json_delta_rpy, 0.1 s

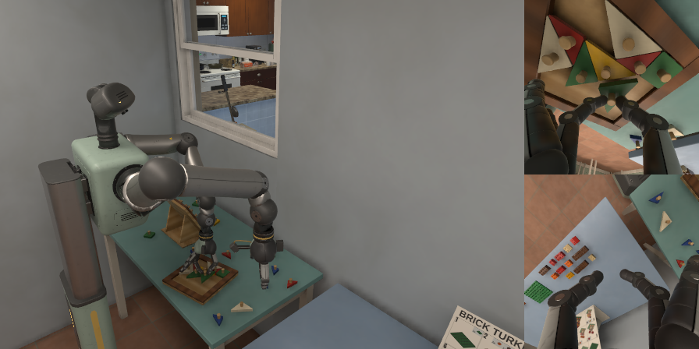R 299 -542 345, 0 -1 -100, 50 87 -1, 24, tips 0 -21 145, 23 103 129, 0 20 147, -23 103 129. L 340 -75 59, -15 -12 -98, 75 -66 -3, 10, tips 0 15 145, 23 -95 135, 0 -13 146, -23 -95 136. Base. Camera -247 -1268 1091, 54 73 -41, 80 -59 1

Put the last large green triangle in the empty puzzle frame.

{"left": {"position": {"x": 0.1, "y": -0.3, "z": -1.7}, "grip": 0.00}}
